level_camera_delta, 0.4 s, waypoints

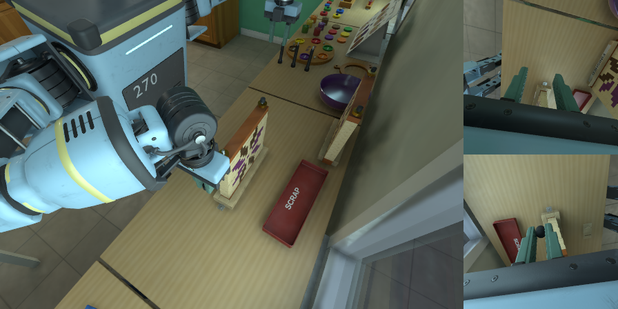R -68 423 221, 1 100 1, -85 0 52, 15. L 162 389 797, 0 100 0, 86 0 -51, 42. Base. Camera 733, -2 81 58, 100 2 0

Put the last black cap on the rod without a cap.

R530481584500500500485 L500500500 B500500500
